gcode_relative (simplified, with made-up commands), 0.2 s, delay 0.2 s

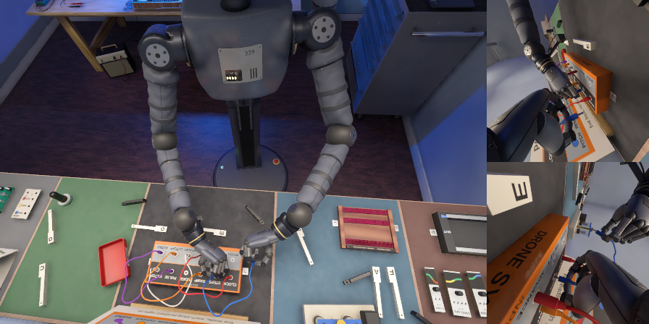R 663 -162 73, 86 -16 -49, 21 98 4, 0, tips 18 35 106, 19 56 108, 7 45 62, -10 43 56, -22 42 51. L 639 -32 134, 83 -31 -47, 35 94 0, 0, tips 18 -35 106, 19 -55 108, 7 -45 62, -10 -43 56, -22 -42 51. Base. Camera 698 -14 944, -47 -1 -88, 8 99 -6

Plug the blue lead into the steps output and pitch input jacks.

T1 G91 G1 X-0.9 Y0.2 Z-2.5 A0.4 B-0.4 C0.0 S0.1
T1 M100 (thumb) 0.8 5.4 -3.5
T1 M100 (index) 1.7 -5.0 -3.4
T1 M100 (middle) 0.0 0.0 1.1
